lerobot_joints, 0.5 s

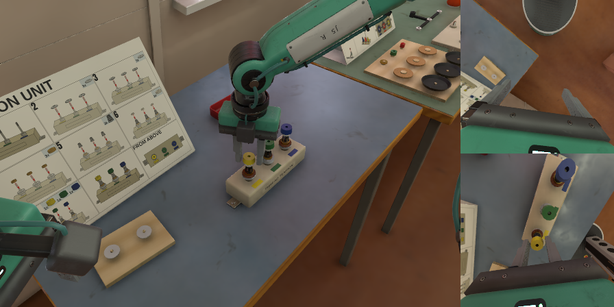R joints -9 124 -11 117 -65 58 109, 435 -498 108, 0 0 -100, -100 0 0, 33. L joints 115 12 -88 86 -66 98 -104, 537 -40 306, 0 0 -100, 0 100 0, 110. Torso joints 578. Base. Camera 326 34 636, 20 -70 -69, -97 -24 -3
{"right_j1.pos": -8.5, "right_j2.pos": 124.5, "right_j3.pos": -11.3, "right_j4.pos": 117.0, "right_j5.pos": -65.1, "right_j6.pos": 57.9, "right_j7.pos": 108.7, "right_grip.pos": 30, "left_j1.pos": 115.1, "left_j2.pos": 11.8, "left_j3.pos": -88.4, "left_j4.pos": 85.9, "left_j5.pos": -65.9, "left_j6.pos": 98.1, "left_j7.pos": -103.8, "left_grip.pos": 100, "t1.pos": 578.2, "forward.pos": 0.0, "left.pos": 0.0, "turn_left.pos": 0.0}

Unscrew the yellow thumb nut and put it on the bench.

{"right_j1.pos": -11.3, "right_j2.pos": 132.6, "right_j3.pos": -14.9, "right_j4.pos": 117.1, "right_j5.pos": -57.2, "right_j6.pos": 49.9, "right_j7.pos": 149.1, "right_grip.pos": 30, "left_j1.pos": 115.1, "left_j2.pos": 11.7, "left_j3.pos": -88.4, "left_j4.pos": 85.9, "left_j5.pos": -65.9, "left_j6.pos": 98.1, "left_j7.pos": -103.7, "left_grip.pos": 100, "t1.pos": 578.2, "forward.pos": 0.0, "left.pos": 0.0, "turn_left.pos": 0.0}
